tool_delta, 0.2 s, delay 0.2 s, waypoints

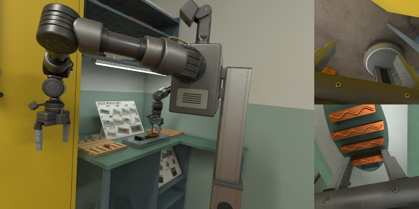R 12 353 1518, 0 100 0, -81 0 58, 55. L -374 239 738, 0 100 0, 33 0 94, 110. Base. Camera 409, 1 9 100, 100 -8 0

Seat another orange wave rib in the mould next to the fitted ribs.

R500499504500500501490 L501500500 B500500500
